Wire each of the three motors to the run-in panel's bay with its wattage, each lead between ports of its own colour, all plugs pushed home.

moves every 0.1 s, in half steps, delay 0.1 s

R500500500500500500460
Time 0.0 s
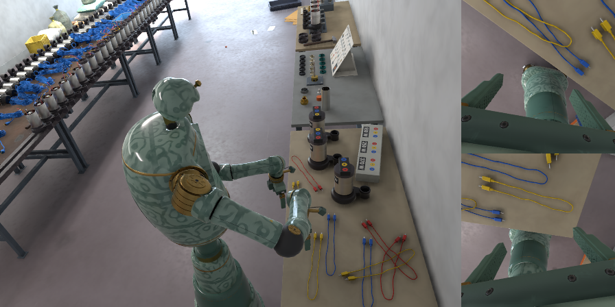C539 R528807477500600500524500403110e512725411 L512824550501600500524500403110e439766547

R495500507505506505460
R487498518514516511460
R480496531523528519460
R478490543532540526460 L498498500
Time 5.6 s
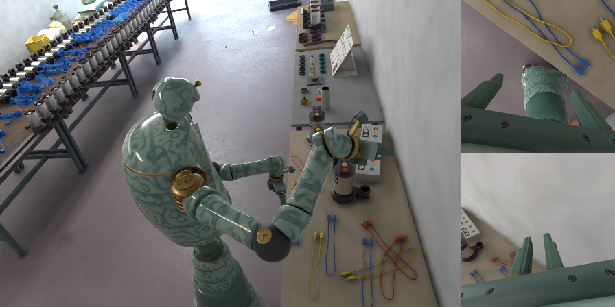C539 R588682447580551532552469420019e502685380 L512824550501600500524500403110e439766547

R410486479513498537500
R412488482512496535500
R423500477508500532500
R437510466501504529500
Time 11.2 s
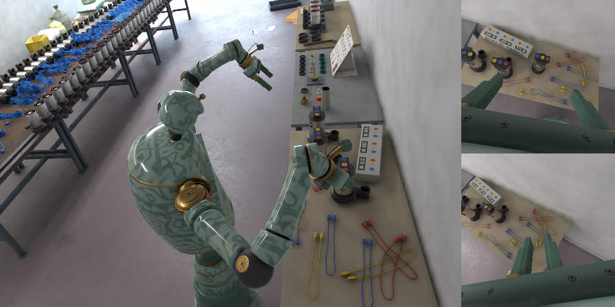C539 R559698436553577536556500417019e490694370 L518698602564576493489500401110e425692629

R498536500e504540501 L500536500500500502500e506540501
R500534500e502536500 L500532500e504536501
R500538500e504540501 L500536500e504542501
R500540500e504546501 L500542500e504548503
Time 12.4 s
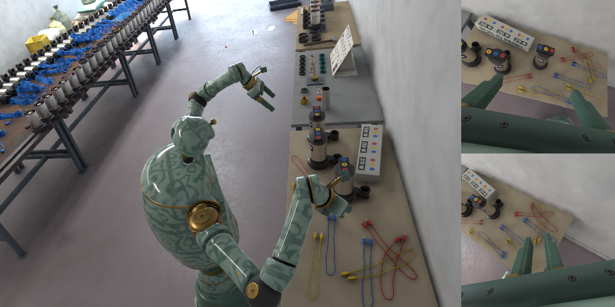C539 R559724436553577536556500417019e493722370 L518724602564577493489500401110e427720630

R500540500e506542501 L500540500e504544503
R500540500e504542499 L500540500e504544503
R498536500e506540501 L498536500e506542503
R498534500e506538501 L498536498e504540503
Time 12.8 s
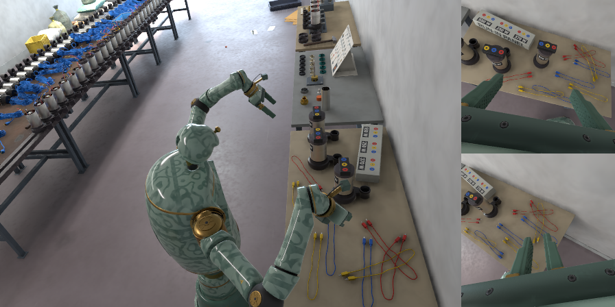C539 R560733436553577536556500417019e493732370 L518733602564577493489500401110e428730631

R498536500e504536499 L498536498e504540503
R500536500e504538499 L500536500e506540503
R500534500e506538501 L500534502e504540503
R500536500e506540499 L500536500e504540503
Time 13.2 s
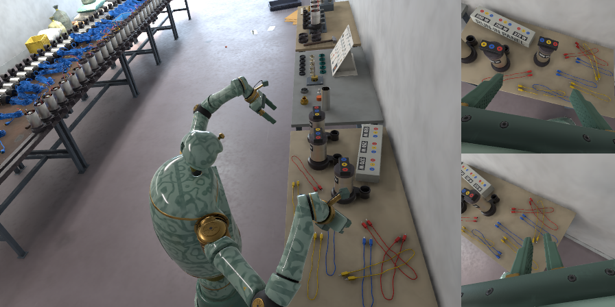C539 R560740436553577536556500417019e494740370 L518740602564577493489500401110e429738631

R498538500e504542499 L498536500e506544503
R498534500e508544501 L498534500e509546504
R498526500e511540504 L498526500e512542502
R498518500e508528501 L498518500e507528503
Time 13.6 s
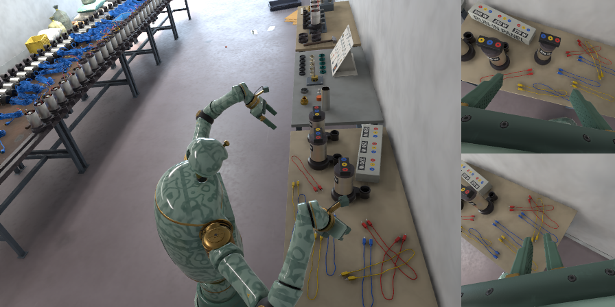C539 R559748436553577536556500417019e495749370 L518748602564577493489500401110e430748632

Re504514501 Le504514503
hold
hold
hold
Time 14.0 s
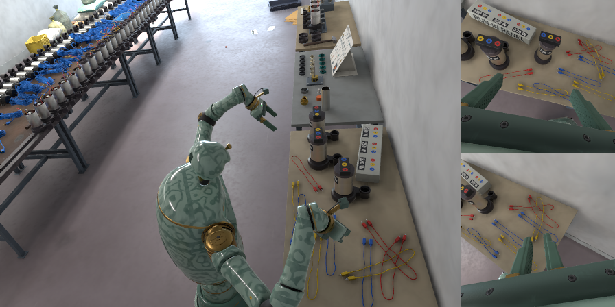C539 R559749436554576536556500417019e497753370 L518749602564577493489500401110e432752632

R500502500 L500502500
hold
B501501500
B504505500
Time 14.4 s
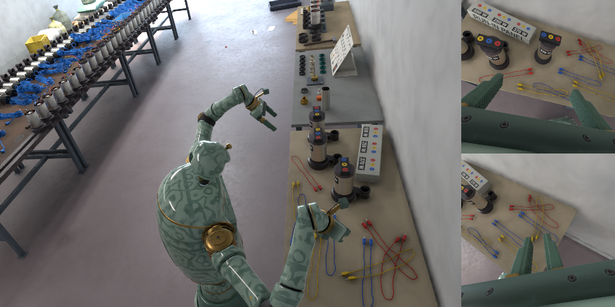C539 R559750436553577536556500417019e497753370 L518750602564577493489500401110e432752632

B508511500
B511518500
B515523500
B519528500
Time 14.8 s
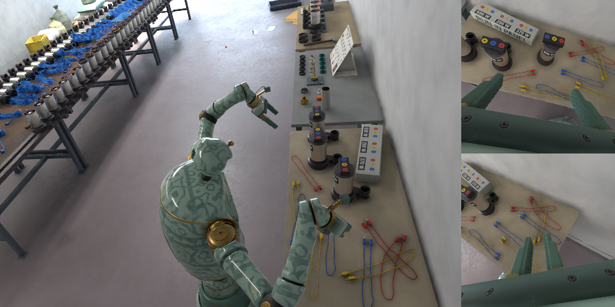C539 R561750442553577536556500417019e498753375 L520750608563577493489500401110e433752637

R500500500 L500500500 B522532501
B524536501
B526539500
B529542500
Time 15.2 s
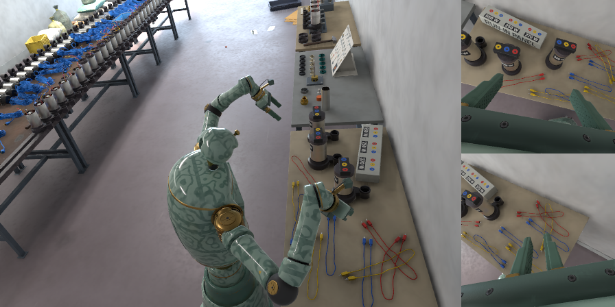C539 R568750458553577536556500417019e504753390 L526750625564577493490500401110e439752652

B530544500
B530545501
B530545501
B530544500
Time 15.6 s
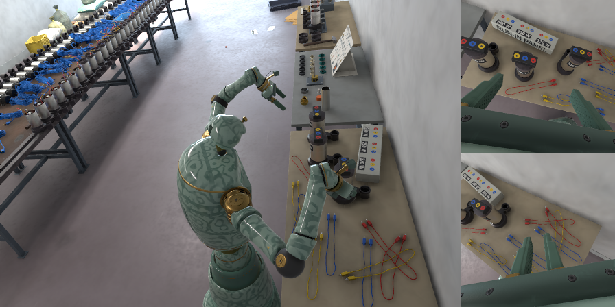C539 R576750480553577536556500417019e512753412 L534750647563577493490500401110e446752674

B528542500
B526539500
B525536500
B523533500
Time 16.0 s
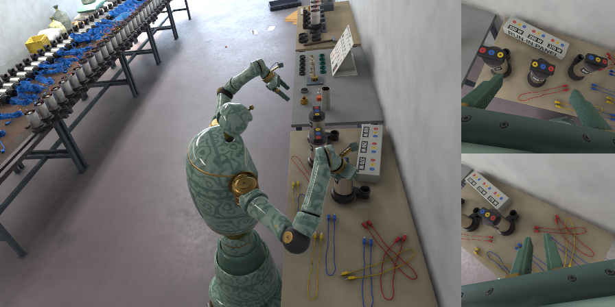C539 R583750501553577536556500417019e520753432 L541750667564577493490500401110e454752695

B519529501
B515524501
L497498495500500498500 B512518500
B508512500
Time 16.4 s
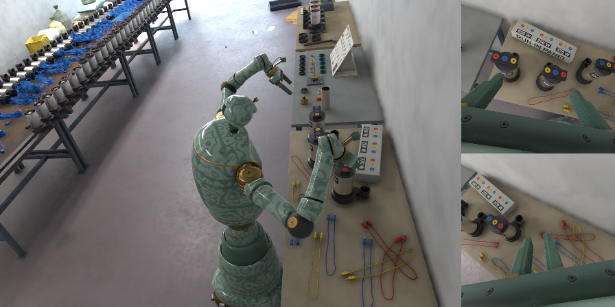C539 R588750515553577536556500417019e525753447 L546750681564577493490500401110e459752709

L499498496 B504506500
hold
hold
hold
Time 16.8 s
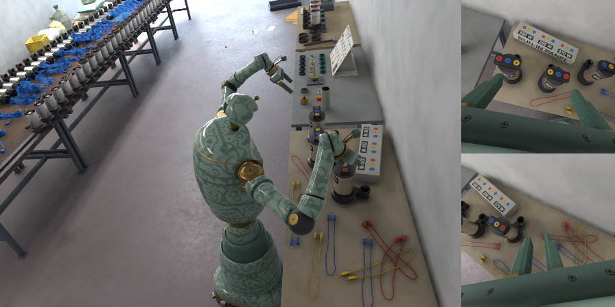C539 R589750517553577536556500417019e526753451 L547750683564577493490500401110e460752713

hold
R500502500500502500500
R503512494497510504500
R508526489495518507500
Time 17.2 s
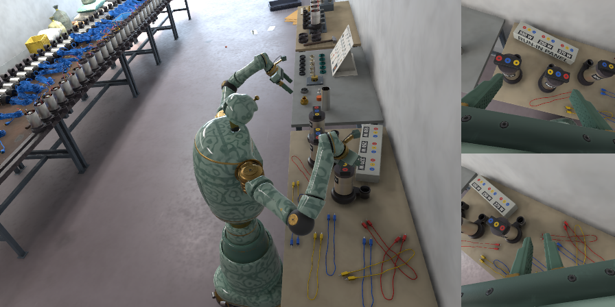C539 R589751516554577534553500415019e526753451 L547750683564576493490500401110e460752713

R515542486494530513500
R519556483493540517500
R522566480492546521500
R522570478494550523500
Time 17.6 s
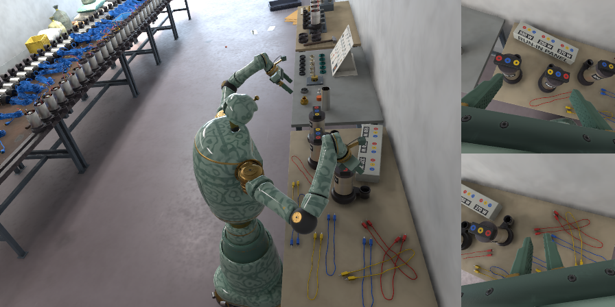C539 R592760513552584518533500406019e529753452 L547750683564577493490500401110e460752713

R520572479496554524500
R520570481498554524500
R519568483500552524500
R517568483501552525500
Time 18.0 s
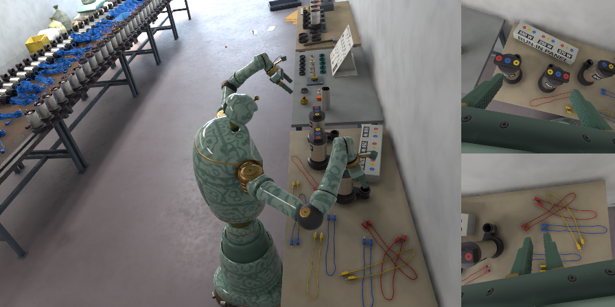C539 R597776509538592498494500400019e535754457 L547750683564577493490500401110e460752713

R517566485506554523500
R514566488508552522500
R514566490510552522500
R516564491512552521500
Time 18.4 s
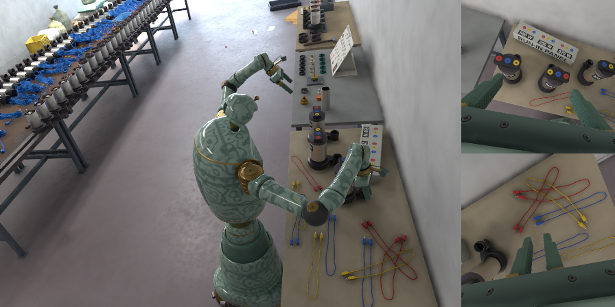C539 R601791506518598491456500410019e540756461 L547750683564576493490500401110e460752713

R518562493515552519500
R515564495517552517500
R517562495517552515500
R517560495520552514500
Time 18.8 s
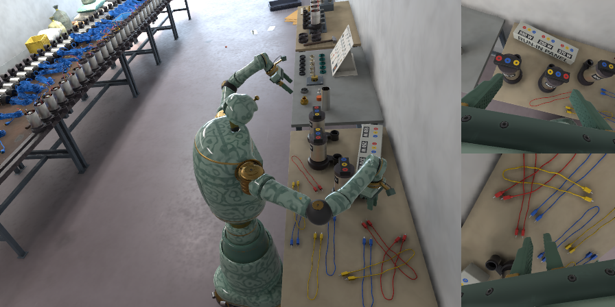C539 R605805505501600499424500435019e544759465 L547750683564577493490500401110e460752713

R519560497522552512500
R519558497523552508500
R521558498523552506500
R523556498524552504500
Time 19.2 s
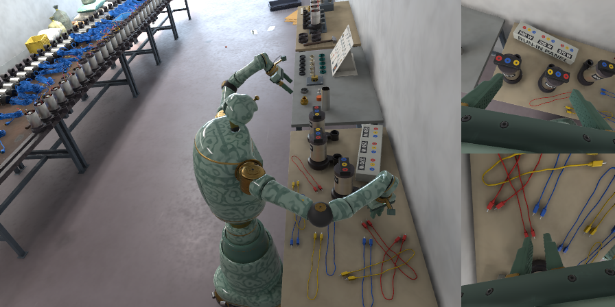C539 R610820504494598518404499473019e545765467 L547750683564577493490500401110e460752713

R523556498524554502500
R523556496525552499500
R525554497525552497500
R527554495525552495500
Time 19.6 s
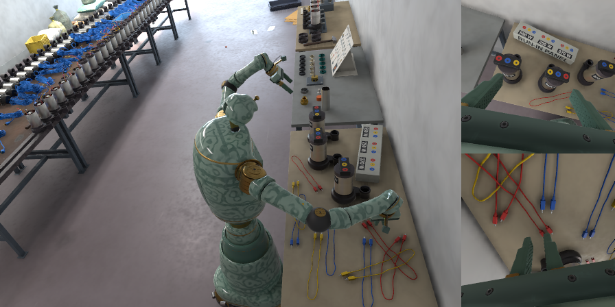C539 R615832503504593536401499513019e543772465 L547750683564577493490500401110e460752713

R527552495524552492500
R528552493525552488500
R528550493523554486500
R527548489521552486500
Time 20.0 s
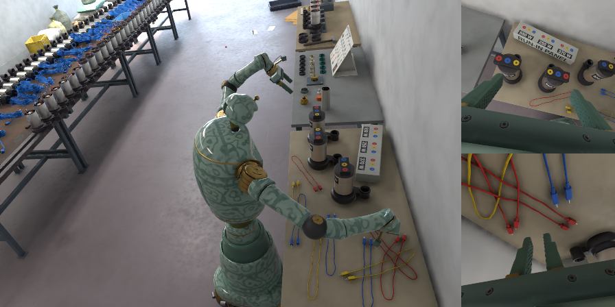C539 R620843502523586546411499546019e539776463 L547750683564577493490500401110e460752713

R524542490517546485500
R522536492515542485500
R518526493510532488500
R511516496506522491500
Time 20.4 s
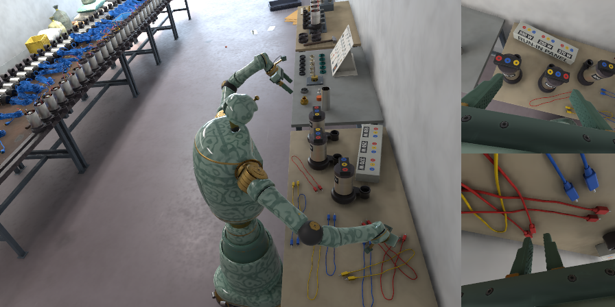C539 R626852500548576544433500574019e534782461 L547750683564577493490500401110e460752713

R504508499503510494500
hold
hold
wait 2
R512508510500500498500
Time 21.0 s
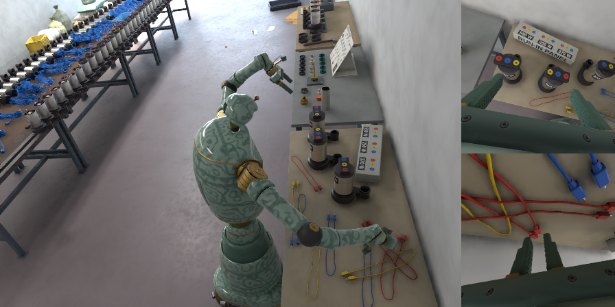C539 R626854500552574542436500577019e534782460 L547750683564577493490500401110e460752713

R525518519503500496500
R536528527505498497500
R539532530505498495500
R534530527
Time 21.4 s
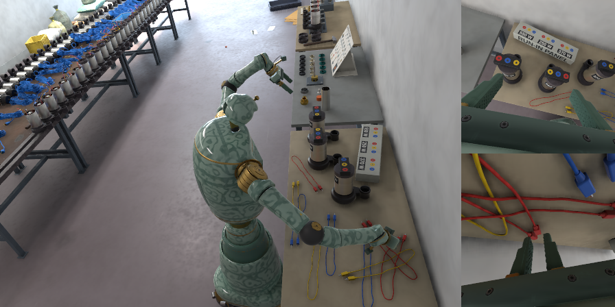C539 R631857503552573544436500577019e537787466 L547750683564577493490500401110e460752713

R525530519
R518526513500500498500
R509520508
R504510503
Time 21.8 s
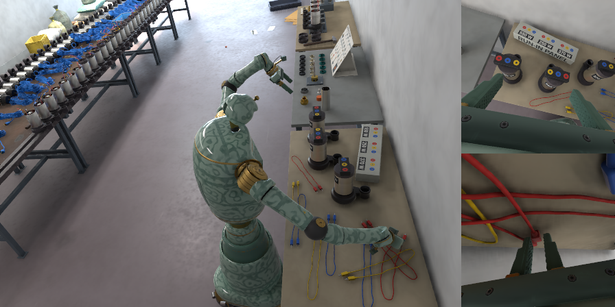C539 R638864508554571546435500576019e543795478 L547750683564577493490500401110e460752713

R500502500
hold
hold
hold
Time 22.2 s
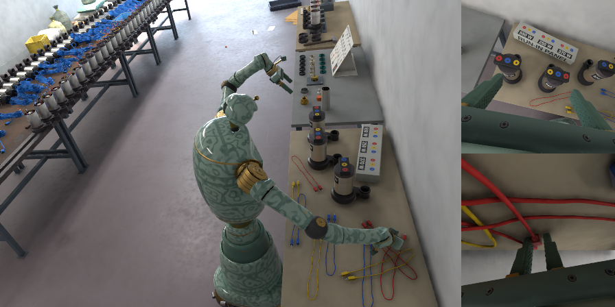C539 R638865508554571546435500576019e543795478 L547750683564576493490500401110e460752713

R500500500500500500481
hold
hold
hold
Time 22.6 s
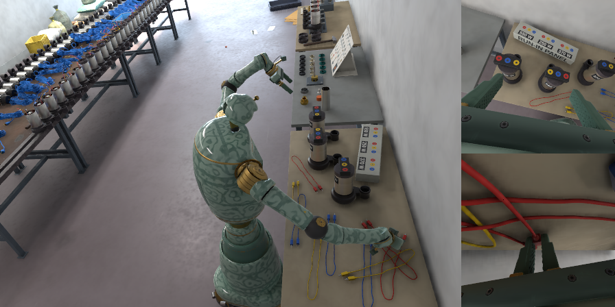C539 R638865508554571546435500576012e543795478 L547750683564577493490500401110e460752713

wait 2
R496480497498498502500
R489456496495492503500
R474440497495482505500
R459440502495470505500
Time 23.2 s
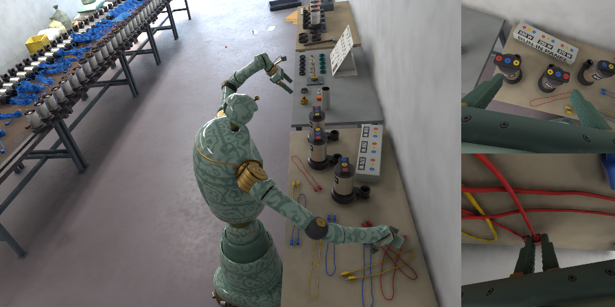C539 R637861508552572546434501575012e542792474 L547750683564577493490500401110e460752713

R447458510497460504500
R442478518500452502500e491486482
R437490523502448502500
R433492520502446502500
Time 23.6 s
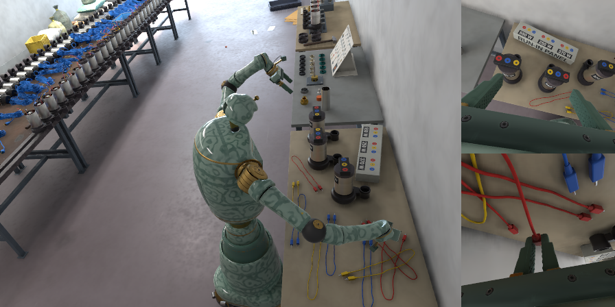C539 R626852510537575556416501554012e539786467 L547750683564576493490500401110e460752713

R432496516502446500500
R431500511502446500500
R430506505504446501500
R429510497506448501500
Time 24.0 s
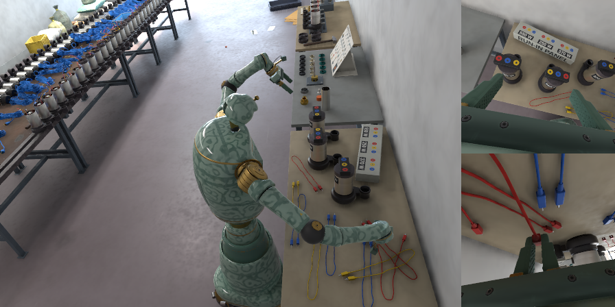C539 R612851513512574566402500518012e538786466 L547750683564577493490500401110e460752713

R427516490506448501500
R427522486506448501500
R434532486504452501500
R446540486504460503500
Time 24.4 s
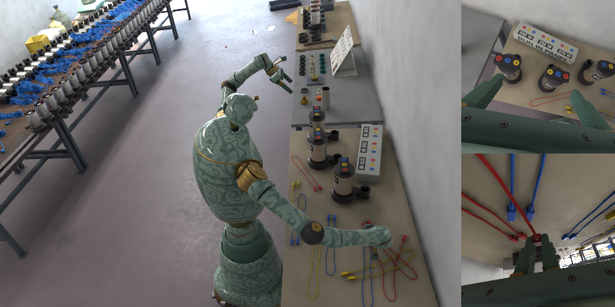C539 R596855511484572568403501476012e537789467 L547750683564577493490500401110e460752713

R465544489502474502500
R483540495500486500510
R492524499500494500509
R496508499
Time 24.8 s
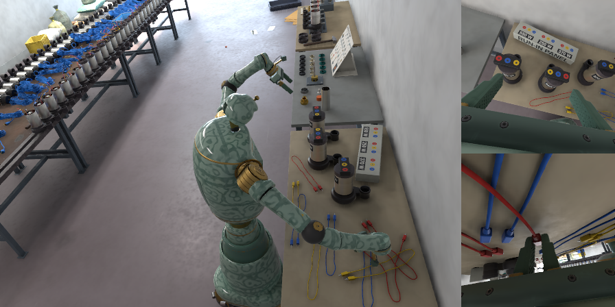C539 R589863509472571565408500461022e539793472 L547750683564577493490500401110e460752713

hold
hold
hold
hold
R500480500
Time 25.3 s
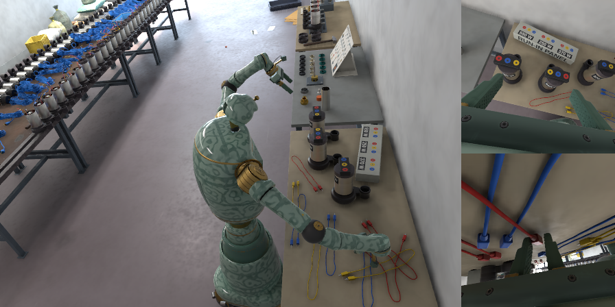C539 R589864509472571565408500460021e539794472 L547750683564577493490500401110e460752713

R506460503498502500500
R526456515493504497500
R551464532485506493500
R574478548475508491500
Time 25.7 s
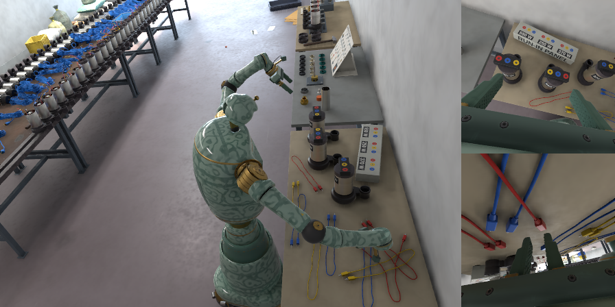C539 R593857511474574562408500462021e539790470 L546750683564576493490500401110e460752713

R587490555470510488500
R584494550472510489500
R574496542476508489500
R555498533481506492500
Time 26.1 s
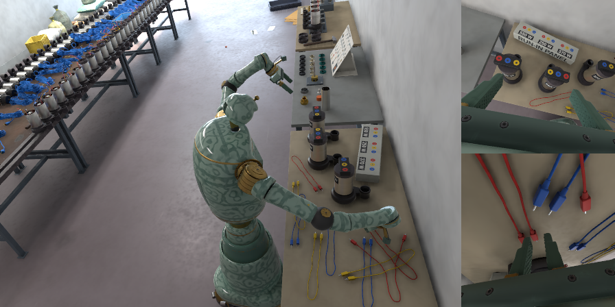C539 R610855522483586548405499468021e549788482 L547750683564577493490500401110e460752713

R538498523487506495500
R520500512493504497500
hold
hold
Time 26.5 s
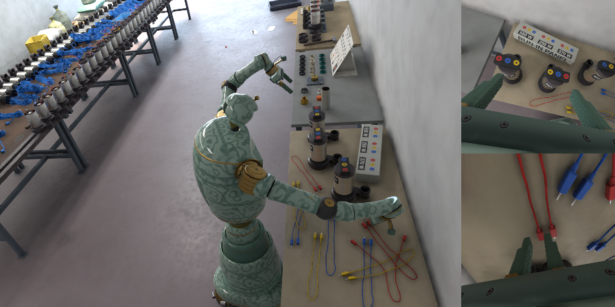C539 R617855526488591541404500471021e555786493 L547750683564577493490500401110e460752713

hold
R493512517
R488528534
R485538538
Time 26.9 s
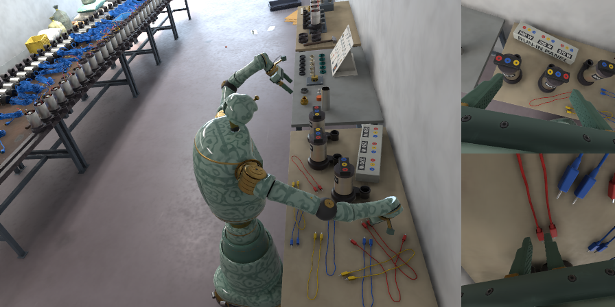C539 R616857528488591541404500471021e555786493 L547750683564577493490500401110e460752713

R488538534
R492534523
R496528511
R497516504
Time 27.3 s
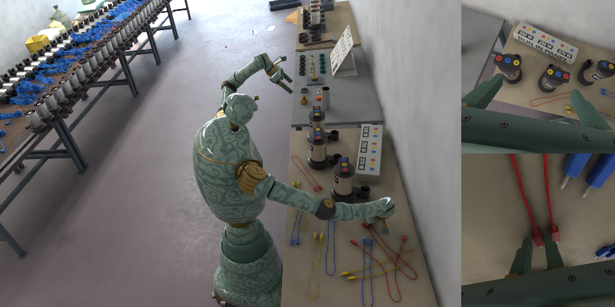C539 R614865535488591541404500471021e554791497 L547750683564577493490500401110e460752713

hold
hold
R498502500498498500479
hold
R498502500500500500500
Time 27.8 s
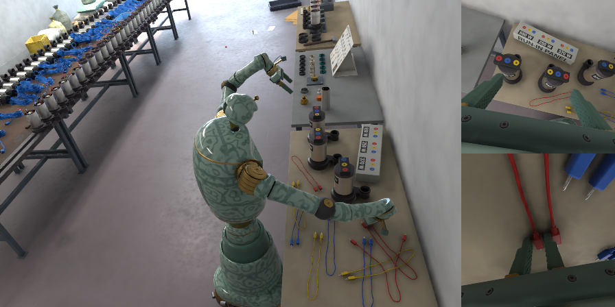C539 R614866535488591540405500470012e554791498 L547750683564576493490500401110e460752713

hold
hold
hold
R500482492498500500500
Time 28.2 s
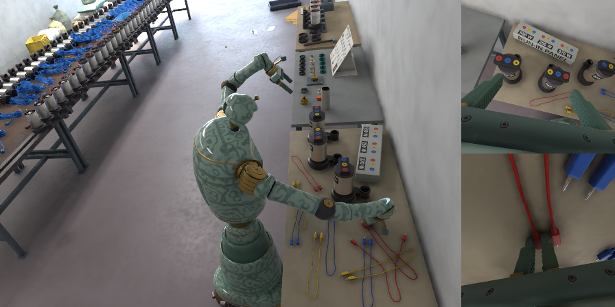C539 R614866535488591540404500470012e554791498 L547750683564576493490500401110e460752713

R499458484494498499500
R499430471491496496500
R496416465487496495500
R497408453484494497500
